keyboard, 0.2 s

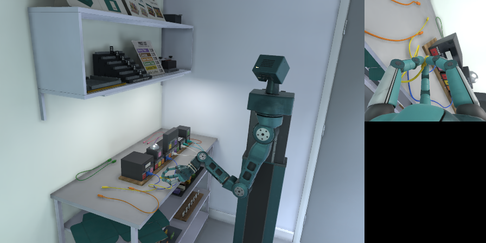R -73 748 1326, -90 39 19, 0 -44 90, 6, tips 0 -12 152, 9 5 151, -11 6 151. Base. Camera 1671, 1 30 95, 100 -4 0

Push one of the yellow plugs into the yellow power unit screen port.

> x6 middle 0 0 1 B -57 0 -0.1
